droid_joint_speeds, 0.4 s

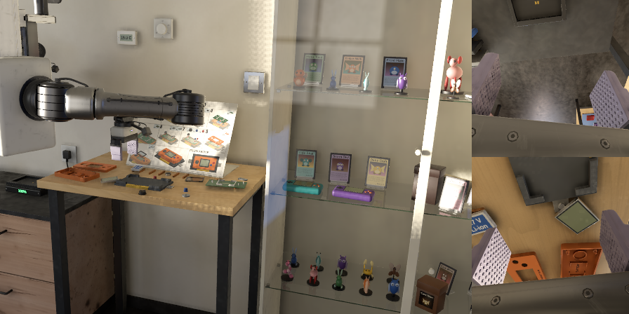R joints 86 44 -96 133 -98 86 -17, 361 -147 101, 0 0 -100, -96 -29 0, 94. L joints -19 111 23 113 109 -84 30, 412 443 262, 0 0 -100, 0 -100 0, 94. Torso joints 429. Base. Camera -774 -1432 527, 79 56 -25, 58 -81 3

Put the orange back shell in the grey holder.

[-0.04, -0.29, 0.02, 0.04, -0.02, 0.05, 0.40, 0.00, 0.00, 0.00, 0.00, 0.00, 0.00, 0.00, 0.00, 0.00, 0.000, 0.000, 0.000, 0.000]
